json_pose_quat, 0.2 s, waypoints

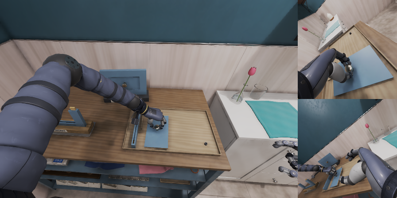R 410 -323 260, 14 97 -20, 99 -11 13, 62, tips 15 8 124, 24 85 125, 7 85 125, -10 40 66, -21 39 60. L 554 98 52, 3 -10 -99, -25 96 -11, 21, tips 15 -27 124, 23 -63 125, 5 -64 125, -10 -43 56, -22 -41 51. Base. Head 16 43. Camera 130 23 667, 70 20 -68, 28 -96 0
{"right": {"position": [0.410, -0.323, 0.260], "rotation": [0.384, -0.550, -0.544, -0.504], "gripper": 0.062, "thumb": [0.015, 0.008, 0.124], "index": [0.024, 0.085, 0.125], "middle": [0.007, 0.085, 0.125], "ring": [-0.010, 0.040, 0.066], "little": [-0.021, 0.039, 0.060]}, "left": {"position": [0.554, 0.098, 0.052], "rotation": [0.008, -0.128, 0.990, -0.054], "gripper": 0.021, "thumb": [0.015, -0.027, 0.124], "index": [0.023, -0.063, 0.125], "middle": [0.005, -0.064, 0.125], "ring": [-0.010, -0.043, 0.056], "little": [-0.022, -0.041, 0.051]}, "base": [0.000, 0.000, 0.000], "head": [0.281, 0.752]}

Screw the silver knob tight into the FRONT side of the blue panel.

{"right": {"position": [0.410, -0.323, 0.261], "rotation": [0.382, -0.549, -0.548, -0.502], "little": [-0.022, 0.039, 0.060]}, "left": {"position": [0.554, 0.098, 0.072], "rotation": [0.008, -0.128, 0.990, -0.055], "gripper": 0.006, "thumb": [0.016, -0.047, 0.119], "index": [0.021, -0.049, 0.121], "middle": [0.006, -0.055, 0.122], "little": [-0.021, -0.041, 0.051]}}
